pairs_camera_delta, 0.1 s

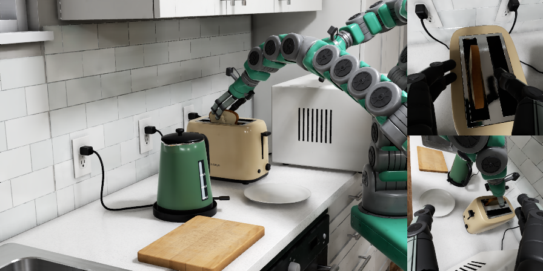R 326 -220 1890, -79 55 -26, -59 -56 58, 126, tips 0 -75 146, 12 74 147, -12 74 147. L 69 -80 1961, -49 63 60, 66 -18 73, 60, tips 0 39 146, 12 -38 146, -12 -38 147. Camera 559, -3 -98 -21

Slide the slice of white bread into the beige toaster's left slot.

R: position x=+0 y=+0 z=+0 | L: position x=+3 y=-5 z=-4 grip=+1 thumb thumb_x=+0 thumb_y=+0 thumb_z=+0 index index_x=+0 index_y=+0 index_z=+0 middle middle_x=+0 middle_y=+0 middle_z=+0
